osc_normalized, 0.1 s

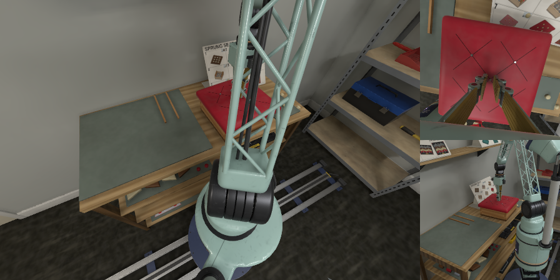R 254 -499 167, 1 0 -100, -47 -88 0, 22. Base. Head -58 54. Camera 19 148 687, 31 -50 -81, -85 -53 0

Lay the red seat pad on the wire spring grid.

[0.000, 0.000, 0.025, 0.000, 0.000, 0.000, 0.75, 0.000, 0.000, 0.000, 0.000, 0.000]
